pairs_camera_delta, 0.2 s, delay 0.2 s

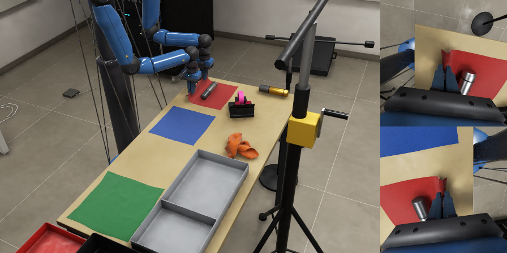R 7 -193 2106, 0 78 63, -89 -29 36, 8. L 77 -280 2213, 0 78 63, 89 29 -36, 7. Base. Camera 1165, -6 -80 -60

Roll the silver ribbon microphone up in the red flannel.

R: position x=+13 y=-9 z=-16 rotation rx=+1.1 ry=-1.3 rz=+1.7 grip=-1 | L: position x=+13 y=-9 z=-17 rotation rx=+1.2 ry=-1.6 rz=+2.0 grip=-2
